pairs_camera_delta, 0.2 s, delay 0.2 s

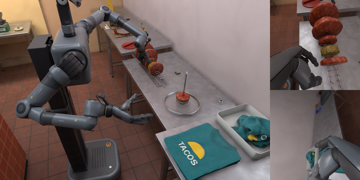R 33 73 849, 83 -41 37, 54 77 -34, 96, tips 17 -13 122, 29 106 123, 6 107 125, -18 107 121. L 112 -235 1576, 61 71 36, 47 5 -88, 15, tips 16 -24 123, 25 -68 124, 6 -44 74, -13 -41 66. Base. Camera 1775, -2 -79 -61

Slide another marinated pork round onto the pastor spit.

R: position x=+0 y=+0 z=+0 | L: position x=-32 y=-69 z=+59 rotation rx=+16.8 ry=-2.0 rz=+4.5 grip=-1 thumb thumb_x=+0 thumb_y=-1 thumb_z=+0 index index_x=+0 index_y=+0 index_z=+0 middle middle_x=+0 middle_y=+0 middle_z=+0 ring ring_x=+0 ring_y=+0 ring_z=+0 | base forward=+0 left=+0 turn_left=+0.0
